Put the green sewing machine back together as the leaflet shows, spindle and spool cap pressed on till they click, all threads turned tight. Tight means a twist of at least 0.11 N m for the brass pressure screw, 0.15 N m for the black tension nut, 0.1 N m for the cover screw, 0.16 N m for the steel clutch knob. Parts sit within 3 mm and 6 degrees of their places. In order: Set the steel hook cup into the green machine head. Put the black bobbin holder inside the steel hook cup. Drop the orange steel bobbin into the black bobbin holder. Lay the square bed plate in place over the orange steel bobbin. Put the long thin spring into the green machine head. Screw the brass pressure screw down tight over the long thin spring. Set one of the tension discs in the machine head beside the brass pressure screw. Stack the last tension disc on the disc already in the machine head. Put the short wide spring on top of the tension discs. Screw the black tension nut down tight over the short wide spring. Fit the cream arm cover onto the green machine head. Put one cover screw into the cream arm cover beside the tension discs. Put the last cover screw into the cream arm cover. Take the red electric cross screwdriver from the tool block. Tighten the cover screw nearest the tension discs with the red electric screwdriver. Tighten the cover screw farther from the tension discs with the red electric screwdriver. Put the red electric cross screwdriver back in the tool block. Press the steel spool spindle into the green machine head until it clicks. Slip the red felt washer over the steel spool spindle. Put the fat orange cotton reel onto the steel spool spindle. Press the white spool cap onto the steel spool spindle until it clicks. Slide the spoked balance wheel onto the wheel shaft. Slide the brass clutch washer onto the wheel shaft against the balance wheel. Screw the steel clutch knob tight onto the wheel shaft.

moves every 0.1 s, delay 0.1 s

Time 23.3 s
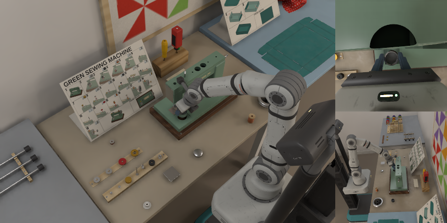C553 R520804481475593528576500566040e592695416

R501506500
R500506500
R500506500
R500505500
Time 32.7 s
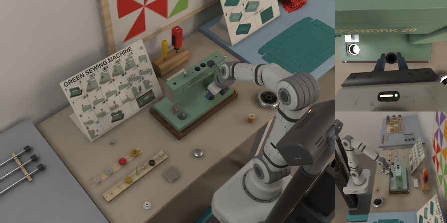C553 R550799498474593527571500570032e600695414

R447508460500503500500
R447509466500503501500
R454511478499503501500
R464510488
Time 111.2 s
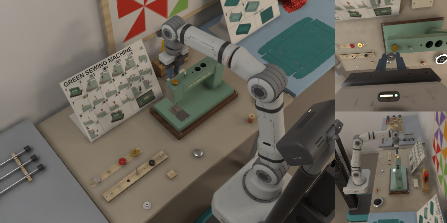C553 R512753488500600500575500566026e581699426

R526507525
R516508515500500500500
R509506509
R504503504
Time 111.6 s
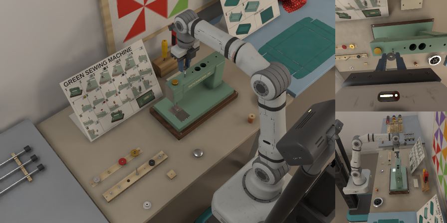C553 R522755498500600500575500566026e584699428

hold
R500500500
hold
R500500500
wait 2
R500501500
R500503500
R500504500
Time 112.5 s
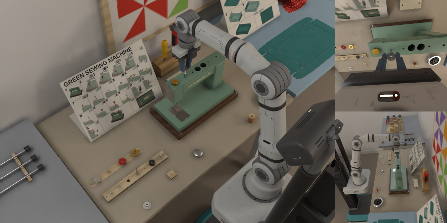C553 R522755498500600500576500566026e584699429

R500505500
R500505500
R501506500
R501505500
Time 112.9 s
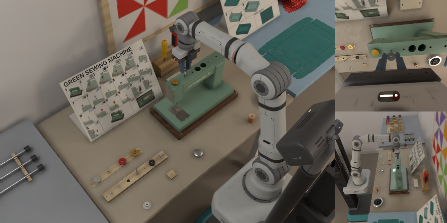C553 R522758498500600500576500566026e584699429

R500504500
R500504500
R500506500
R500506500
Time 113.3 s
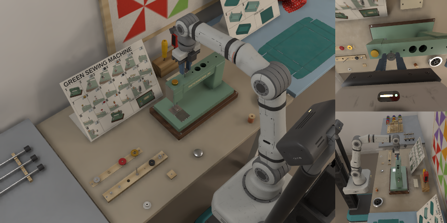C553 R523760498500600500576500566026e584699429

R500506499
R500506499
R500506500
R500505500
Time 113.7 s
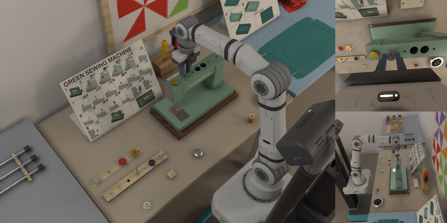C553 R523762498500600500576500566026e584699429

R500506500
R500506500
R500506500
R500506500
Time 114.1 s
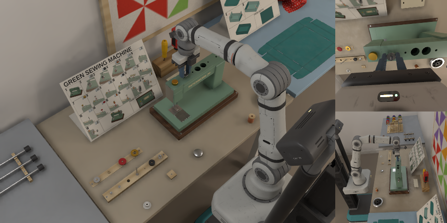C553 R522765498500600500576500566026e584699429

R501506500
R501504500
R500503500
R500503499
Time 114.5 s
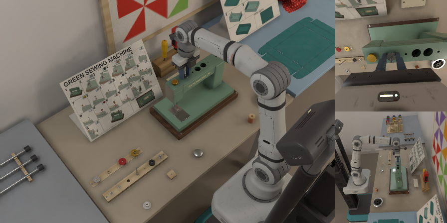C553 R523767498499600500576500566026e584699429

R500503499
hold
hold
R500500500500500500510
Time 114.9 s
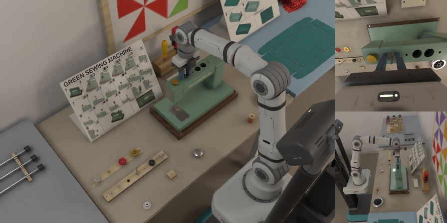C553 R522768498500600500576500566026e583699429

hold
hold
hold
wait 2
R500487500500500500503
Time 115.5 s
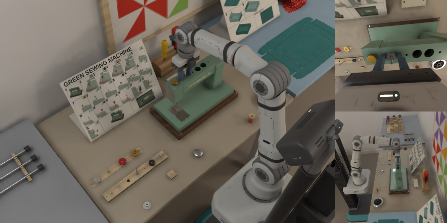C553 R522768498500600500576500566036e583699429

R500475500
R500467499
R499469498
R494476495
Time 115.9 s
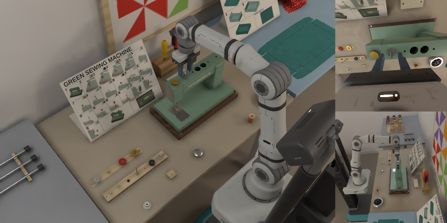C553 R522760498499600500576500566039e584699428

R488485490
R476496480
R466503470
R458511463
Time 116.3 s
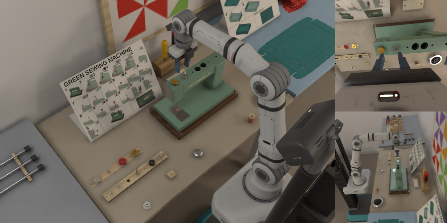C553 R518753494500600500576500566039e583699428

R455518461
R454523461
R455526462
R456529462
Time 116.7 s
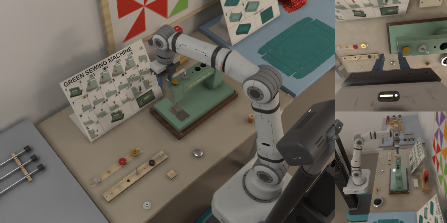C553 R500760479500600501576500566039e576700425

R456531462499500500500
R456532463
R457533464
R458533464
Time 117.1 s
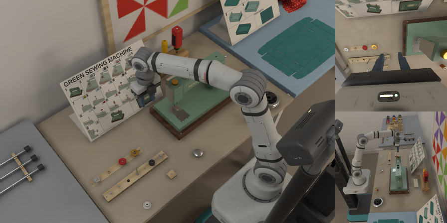C553 R482772463501600500576500565039e565704424

R457533464
R456534464
R457533464
R457533464
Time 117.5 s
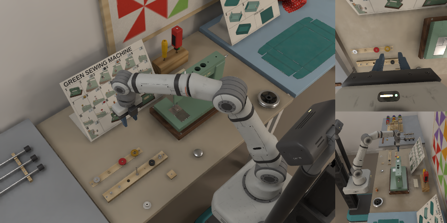C553 R464785449501600500576500565039e551710422

R457532464
R456532463
R456531463
R456532463
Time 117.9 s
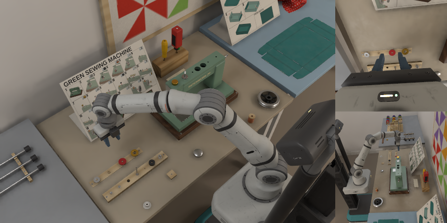C553 R447798434501600500576500565039e536721418

R458531464
R464526470
R473520477
R483513486
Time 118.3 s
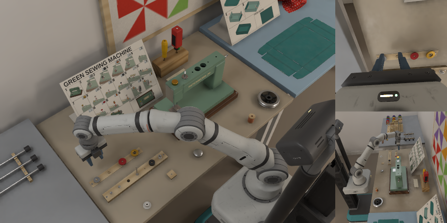C553 R430811419501600500576500566039e521738412

R489507492
R495502497
hold
hold
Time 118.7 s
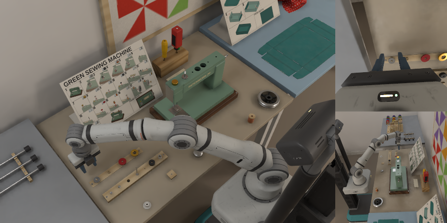C553 R425814415500600499576500565039e517744410

hold
R500500500
R500500500501500500500
hold
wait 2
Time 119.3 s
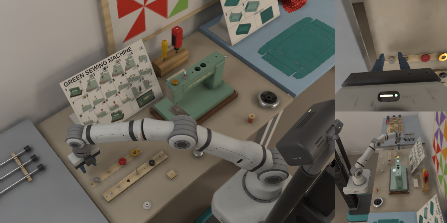C553 R425814415500600500576500565039e517744410

R504504496
R507508491
R512512486
R514516483
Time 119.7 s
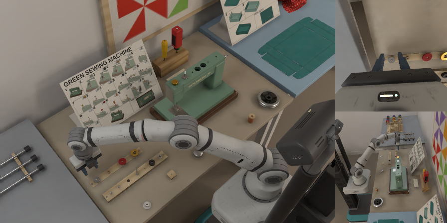C553 R427817413500600500576500565039e518743409

R514518484
R510517487
R506513494
R502507497
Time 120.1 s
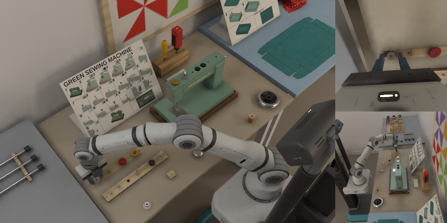C553 R431824407500600500576500565039e520739406

hold
R500500500
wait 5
R500500500500500500461
hold
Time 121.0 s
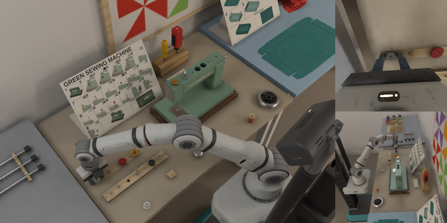C553 R432825407500600500576500565039e520739406

hold
hold
hold
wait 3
R500490500
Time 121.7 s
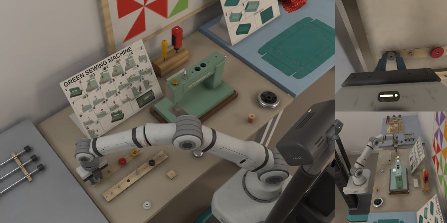C553 R432825407500600500576500565026e520739406

R501480500
R503473503
R508472507
R517467518
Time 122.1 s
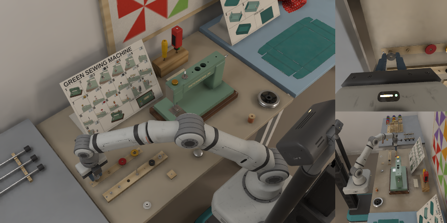C553 R432817408500600500576500565026e522736406

R527460528
R535458536
R538461539
R540463541
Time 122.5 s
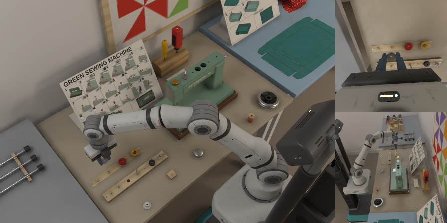C553 R444802419499600500576500566026e532724411

R541464542500500499500
R541466542
R541466542
R541466542
